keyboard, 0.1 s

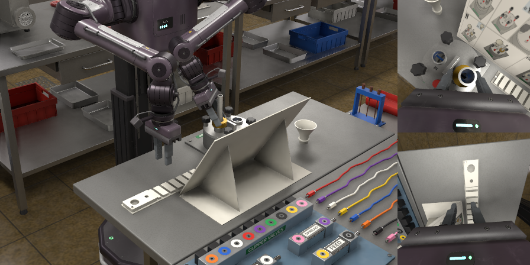R -92 859 1394, 0 100 -1, -68 1 74, 34. L 84 890 1704, 49 86 -13, -26 0 -97, 52. Base. Camera 1013, 1 49 87, 100 -1 0

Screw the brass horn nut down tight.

L> x10
